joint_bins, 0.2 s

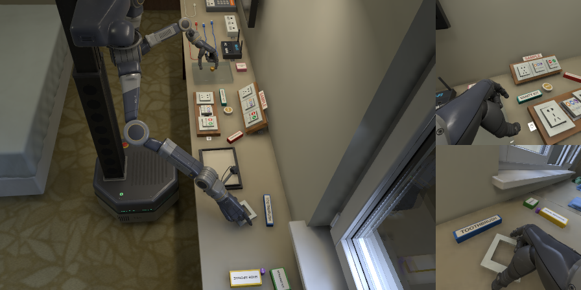R joints 79 55 -89 42 62 -21 43, 500 -634 14, 39 21 -90, 46 -89 0, 72, tips 15 -12 123, 16 106 124, 6 43 74, -10 40 66, -22 39 60. L joints 59 -5 -41 110 34 -77 -7, 429 150 125, 0 -53 -85, -100 0 0, 40, tips 15 -9 125, 15 -84 125, 6 -44 74, -10 -40 66, -21 -39 60. Torso joints 628. Base. Camera 255 -1356 1327, 11 63 -77, 99 -10 6

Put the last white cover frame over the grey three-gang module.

128 128 128 128 128 128 128 148 128 140 129 128 119 130 128 128 128 128 128 128 128 128 128 128 128 128 128 128 128 128 106 128 128 128 128 128 128 128 128 128 128 128 128 128 128 128 128 128 128 128
